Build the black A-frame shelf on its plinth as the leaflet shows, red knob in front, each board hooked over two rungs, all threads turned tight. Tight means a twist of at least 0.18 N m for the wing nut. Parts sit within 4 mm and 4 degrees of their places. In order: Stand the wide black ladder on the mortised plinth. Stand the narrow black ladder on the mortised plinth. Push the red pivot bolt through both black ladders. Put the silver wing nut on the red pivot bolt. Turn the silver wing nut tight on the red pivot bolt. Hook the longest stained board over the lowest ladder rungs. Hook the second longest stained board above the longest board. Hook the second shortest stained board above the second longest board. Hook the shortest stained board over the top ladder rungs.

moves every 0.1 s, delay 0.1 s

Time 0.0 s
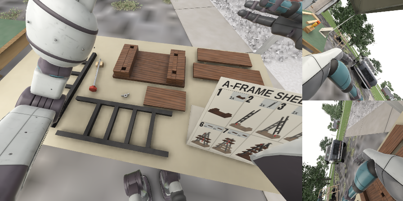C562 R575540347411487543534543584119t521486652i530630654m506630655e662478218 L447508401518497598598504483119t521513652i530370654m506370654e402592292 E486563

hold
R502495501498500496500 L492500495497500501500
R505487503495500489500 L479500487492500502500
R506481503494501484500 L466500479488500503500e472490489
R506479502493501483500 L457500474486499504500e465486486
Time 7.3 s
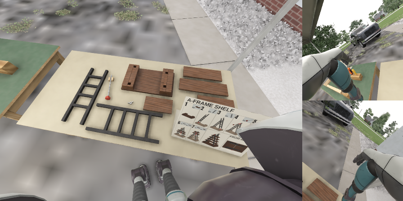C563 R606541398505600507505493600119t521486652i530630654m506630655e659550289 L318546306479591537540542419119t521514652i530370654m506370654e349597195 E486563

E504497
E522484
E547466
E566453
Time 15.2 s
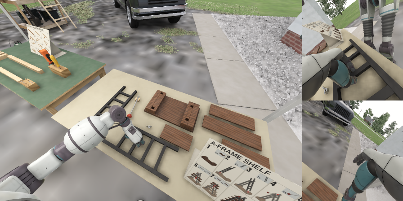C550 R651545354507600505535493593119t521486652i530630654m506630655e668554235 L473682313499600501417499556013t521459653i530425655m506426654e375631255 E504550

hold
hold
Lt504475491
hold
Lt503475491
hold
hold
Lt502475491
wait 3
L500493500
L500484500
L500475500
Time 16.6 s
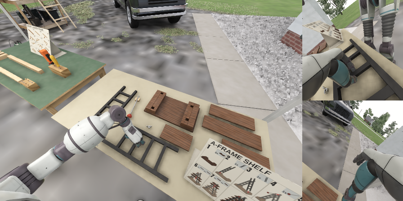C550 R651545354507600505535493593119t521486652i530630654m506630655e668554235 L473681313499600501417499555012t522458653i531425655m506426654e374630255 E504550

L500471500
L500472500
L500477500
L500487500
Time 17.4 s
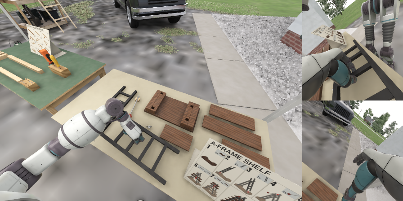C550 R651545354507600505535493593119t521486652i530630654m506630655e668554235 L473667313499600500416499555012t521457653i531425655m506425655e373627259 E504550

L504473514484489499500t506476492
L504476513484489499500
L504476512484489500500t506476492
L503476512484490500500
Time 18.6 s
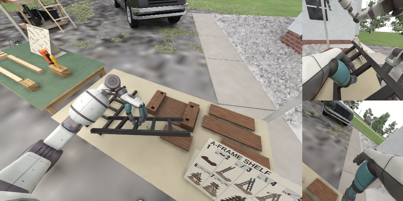C550 R651545354507600505535493593119t521486652i530630654m506630655e668554235 L480636327511575435402517504012t522457653i531424655m506426654e386626280 E504550

L509475515484491503500
L509474516484490504500
L510473517484490504500
L512473517485490505500
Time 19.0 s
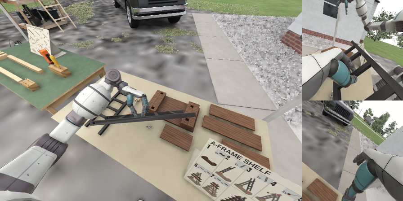C550 R651545354507600505535493593119t521486652i530630654m506630655e668554235 L484624333517558420401511487012t523458653i531424655m506426654e390624286 E504550

L513473517486489506500
L513473517486489506500
L514474518487488507500
L516475518488488508500
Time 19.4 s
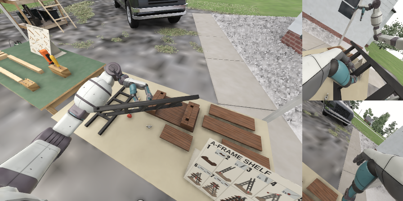C550 R651545354507600505535493593119t521486652i530630654m506630655e668554235 L490612340525542413404497471012t523458653i531424655m506426654e392621291 E504550

L517476518488488508500
L518478518489488509500
L518480517489488510500
L518481517490488511500
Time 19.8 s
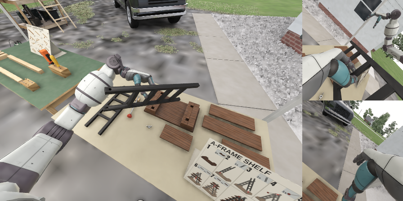C550 R651545354507600505535493593119t521486652i530630654m506630655e668554235 L498601348536531412412478457012t523458653i531424655m506426654e394616298 E504550

L518484516490489512500
L518486516490489512500
L518488515491489512500
L517490514491489512500
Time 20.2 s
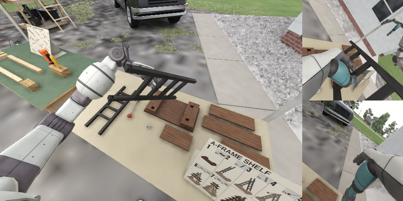C550 R651545354507600505535493593119t521486652i530630654m506630655e668554235 L506595355545524414426456449012t523458653i531424655m506426654e396610305 E504550

L516491514491490513500
L515492513491490513500
L515493513491490513500
L514495513491490513500
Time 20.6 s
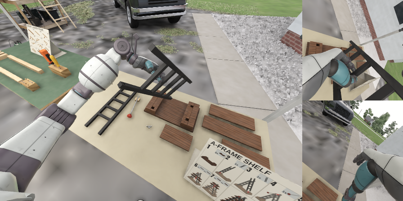C550 R651545354507600505535493593119t521486652i530630654m506630655e668554235 L513591361553521418444436447012t523458653i531424655m506426654e398603311 E504550

L513497513491490513500
L513497512492489513500
L512499513492489514500
L511499513492489514500
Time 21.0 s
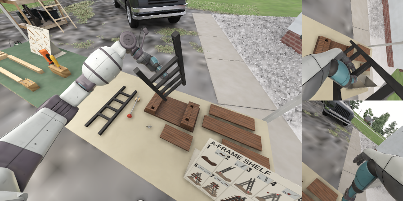C550 R651545354507600505535493593119t521486652i530630654m506630655e668554235 L520590367561522424466420450012t523458653i531424655m506426654e402596318 E504550

L510501514492489513500
L510502514493488512500
L509503515493488512500
L507505515493487513500
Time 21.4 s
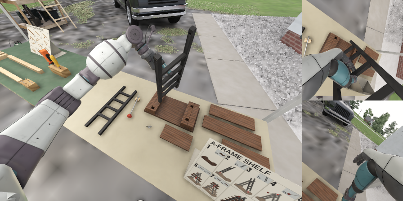C550 R651545354507600505535493593119t521486652i530630654m506630655e668554235 L524591374569525432491410457012t523458653i531424655m506426654e406590323 E504550

L506507516493487512500
L506509516493487512500
L506513515493486511500
L505517514494486511500
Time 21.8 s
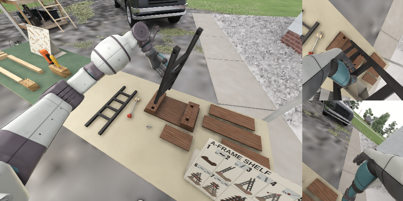C550 R651545354507600505535493593119t521486652i530630654m506630655e668554235 L527595381576531444515406468012t523457653i531424655m506426654e410586326 E504550

L503519513495486511500
L503517510496488509500
L502511506497493506500
L501505502499497502500
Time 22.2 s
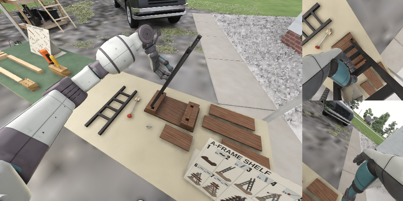C550 R651545354507600505535493593119t521486652i530630654m506630655e668554235 L529603387581538456532408480012t523457653i531424655m506426654e414585328 E504550

L500499500
L499499499
hold
hold
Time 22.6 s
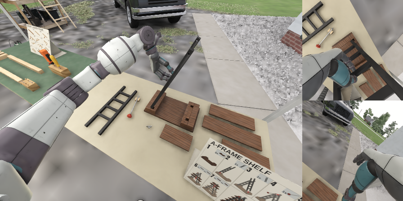C550 R651545354507600505535493593119t521486652i530630654m506630655e668554235 L529603387582539457533408481012t523457653i531424655m506426654e413585327 E504550

L499502499502501498500
L497505499503501496500
L496506499504501496500
L496505499504501496500
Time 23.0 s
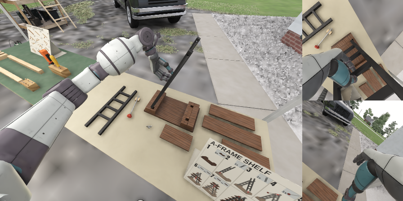C550 R651545354507600505535493593119t521486652i530630654m506630655e668554235 L528605387582537457530407478012t523457653i531424655m506426654e411587325 E504550

L497504499502501497500
L498505499
L499503500
L500503501
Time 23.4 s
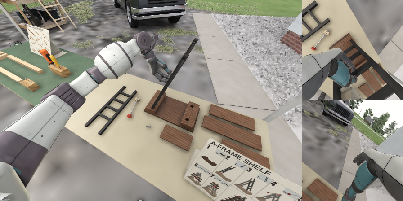C550 R651545354507600505535493593119t521486652i530630654m506630655e668554235 L528607386583535457527407475012t523457653i531424655m506426654e409589324 E504550

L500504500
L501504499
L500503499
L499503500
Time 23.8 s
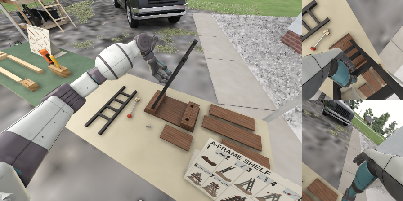C550 R651545354507600505535493593119t521486652i530630654m506630655e668554235 L528609386583535457527407475003t525452652i531429654m506428653e409590324 E504550

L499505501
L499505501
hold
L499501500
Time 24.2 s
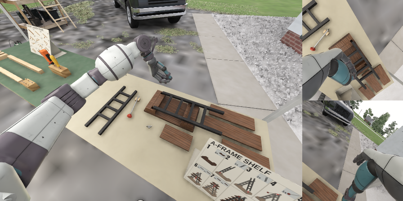C550 R651545354507600505535493593119t521486652i530630654m506630655e668554235 L527610387583535457527407475000t525446650i530432653m506434651e409591323 E504550

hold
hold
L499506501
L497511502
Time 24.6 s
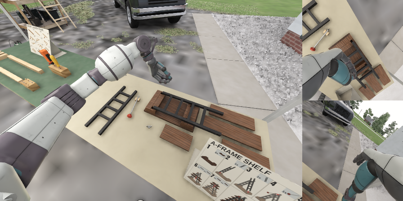C550 R651545354507600505535493593119t521486652i530630654m506630655e668554235 L527611387583536457527407475000t525446650i530432653m506434651e409591323 E504550

L496513502
L496511502
L496510502
L497509501
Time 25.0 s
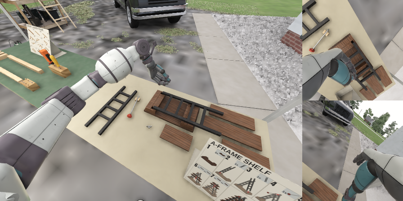C550 R651545354507600505535493593119t521486652i530630654m506630655e668554235 L525616388583535457527407475000t525446650i530432653m506434651e409593322 E504550

L498505501
hold
L500500500
hold
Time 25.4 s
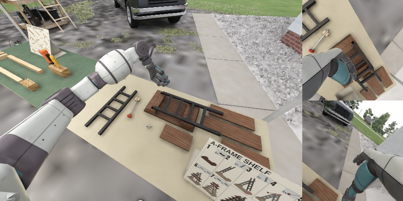C550 R651545354507600505535493593119t521486652i530630654m506630655e668554235 L525617388583535457527407475000t525446650i530432653m506434651e408594322 E504550

Lt497512503i499494502m499492504
Lt497517503i500490502m499489504
L499499501t497519503i500487502m500487503
Lt498515501i500488501m500489501
L498499501t499512500i500489500m500489500
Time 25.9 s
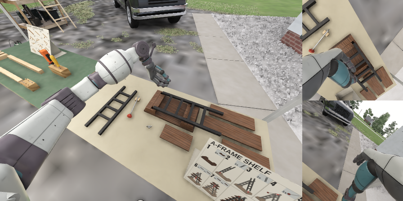C550 R651545354507600505535493593119t521486652i530630654m506630655e668554235 L525617388583536457527407475022t521463653i530421655m506421655e408593322 E504550

Lt500509500i500491500m500491500
L498499501
L492497504m500497500
L485493508
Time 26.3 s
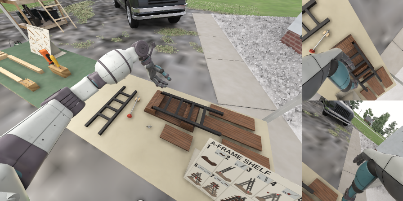C550 R651545354507600505535493593119t521486652i530630654m506630655e668554235 L524617389583536457527407475043t521473653i530410655m506410655e408593322 E504550

L477490512
L473488514e488488501
L471488515e487487501
L474489513
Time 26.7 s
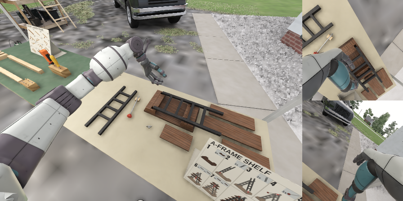C550 R651545354507600505535493593119t521486652i530630654m506630655e668554235 L514613394583535457527407475044t521474653i530410655m506410655e403589322 E504550

L485494508
hold
hold
hold
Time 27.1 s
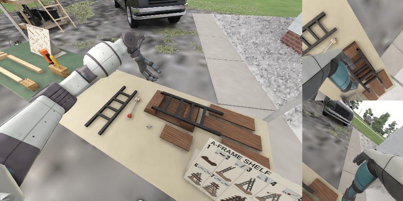C550 R651545354507600505535493593119t521486652i530630654m506630655e668554235 L508610397583535457527407475044t521474653i530410655m506410655e402587322 E504550

L506503498504506498500i500501500m500501500
L512506496508513496500
L515508495510516495500t500499500
L515507495510516495500
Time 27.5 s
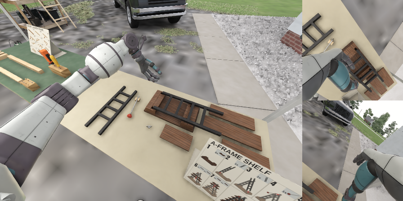C550 R651545354507600505535493593119t521486652i530630654m506630655e669554235 L511612395579536450519408465043t521474653i530411655m506410655e405589323 E504550

L515508494510515495500
L515507494510515495500
L515507494509515495500
L515507495509515495500
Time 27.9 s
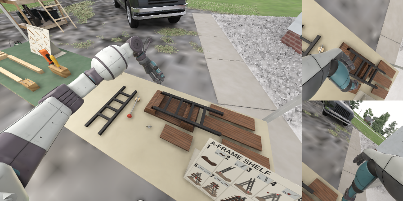C550 R651545354507600505535493593119t521486652i530630654m506630655e668554235 L517615392568539438503414449042t521473653i530411655m506411655e410591323 E504550

L515508495510515495500
L515507495510516494500
L515507494510516495500
L515506494510515495500e511500503
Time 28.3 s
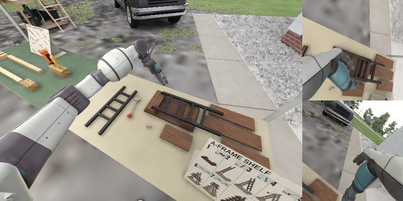C550 R651545354507600505535493593119t521486652i530630654m506630655e668554235 L523619390555543429483423439042t521473653i530411655m506411655e415593324 E504550

L516506494509515495500
L515506494509515495500
L515507493510515495500
L515507494510515495500
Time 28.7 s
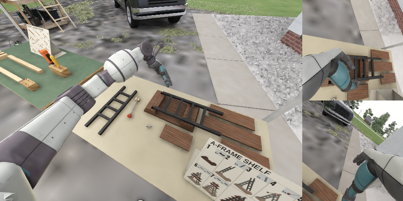C550 R651545354507600505535493593119t521486652i530630654m506630655e668554235 L529622387541550424463433435042t521473653i530411655m506411655e421594326 E504550

L515506494510515495500
L516506493510516495500
L515506493510516495500
L515506493509515495500
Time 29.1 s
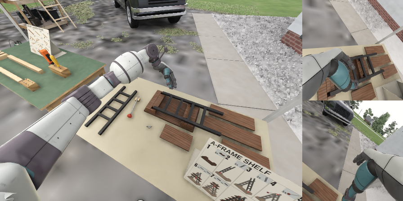C550 R651545354507600505535493593119t521486652i530630654m506630655e668554235 L535625384528559424443447437042t521473653i530411655m506411655e428595326 E504550

L515507493509515495500
L515506492510515495500
L515506492510515495500
L515506493510516495500
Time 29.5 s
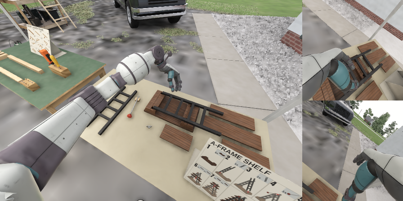C550 R651545354507600505535493593119t521486652i530630654m506630655e668554235 L541628381515568429426460446042t521473653i530411655m506411655e433596326 E504550

L515506492509516495500e513499502
L515506492509515495500
L515507492510515495500
L515506492510516495500
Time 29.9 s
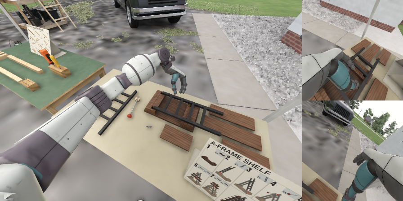C550 R651545354507600505535493593119t521486652i530630654m506630655e668554235 L547631378505577437413473460042t521473653i530411655m506411655e439596327 E504550

L514506492510516495500
L514506492510515495500
L514507492509515495500
L514507492509515495500
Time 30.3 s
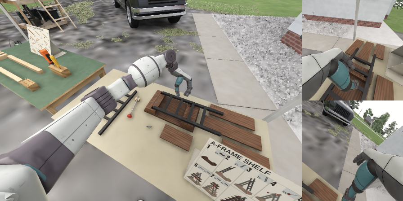C550 R651545354507600505535493593119t521486652i530630654m506630655e668554235 L553634375497586449404484478042t521473653i530411655m506411655e445597327 E504550

L514507491510516495500
L514507491510516495500
L514506491509515495500
L514506491509515495500
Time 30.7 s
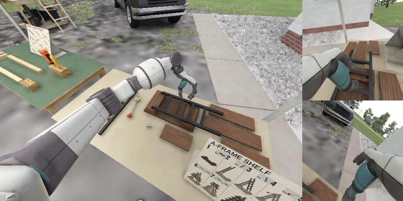C550 R651545354507600505535493593119t521486652i530630654m506630655e668554235 L558638372493593463400493500042t521473653i530411655m506411655e450598326 E504550

L513506492510516495500e509498500
L513507492510516495500
L514507491510515495500
L514508490509515495500
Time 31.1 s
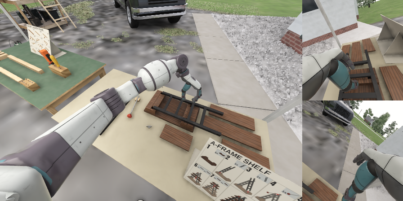C550 R651545354507600505535493593119t521486652i530630654m506630655e668554235 L564641369494597478403499523042t521473653i530411655m506411655e454598326 E504550

L513507491509516495500
L512507492510516495500
L513507491510515495500
L512506492509514496500
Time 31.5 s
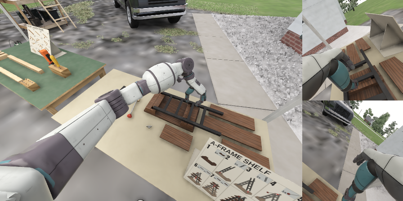C550 R651545354507600505535493593119t521486652i530630654m506630655e668554235 L570644366498600494411501545042t521473653i530411655m506411655e457599325 E504550

L507504495505509497500
hold
L500501500
L500500500500500500500
